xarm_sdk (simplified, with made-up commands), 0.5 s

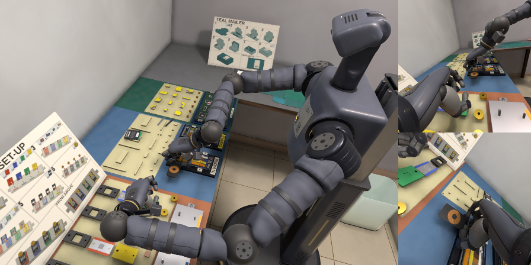R 515 122 25, 3 -3 -100, 100 -1 3, 21, tips 17 22 106, 17 71 108, 6 44 69, -10 41 61, -22 40 55. L 521 307 68, -34 -53 -78, -43 82 -38, 5, tips 17 -33 106, 18 -62 108, 6 -43 75, -10 -40 66, -21 -39 59. Base. Camera 330 800 790, 13 -75 -65, -96 -25 10
right.set_servo_cartesian([514.8, 122.2, 24.7, 178.3, 1.7, 89.3])
right.set_gripper_position(183)
right.move_thumb(16.6, 21.5, 106.3)
right.move_index(16.7, 70.6, 108.1)
right.move_middle(6.3, 43.9, 68.5)
right.move_ring(-9.7, 41.0, 60.8)
right.move_little(-21.6, 40.4, 55.3)
left.set_servo_cartesian([521.5, 306.7, 68.5, -154.1, -30.2, -166.3])
left.set_gripper_position(42)
left.move_thumb(17.3, -32.8, 106.2)
left.move_index(18.0, -61.7, 108.0)
left.move_middle(6.4, -43.4, 74.6)
left.move_ring(-10.2, -40.0, 65.7)
left.move_little(-21.3, -39.0, 59.3)
base.move(0.0, 0.0, 0.0)

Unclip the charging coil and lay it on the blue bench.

right.set_servo_cartesian([527.8, 144.2, -6.1, 178.0, 2.9, 89.9])
right.set_gripper_position(162)
right.move_thumb(16.5, 22.0, 105.9)
right.move_index(16.8, 67.6, 107.2)
right.move_middle(6.3, 43.9, 68.4)
right.move_ring(-9.7, 41.1, 61.4)
right.move_little(-21.3, 40.4, 55.3)
left.set_servo_cartesian([521.3, 306.6, 68.5, -154.0, -30.2, -166.3])
left.set_gripper_position(43)
left.move_thumb(17.2, -33.0, 106.1)
left.move_index(18.0, -61.5, 108.0)
left.move_middle(6.4, -43.4, 74.7)
left.move_ring(-10.3, -39.9, 65.7)
left.move_little(-20.9, -39.0, 59.3)
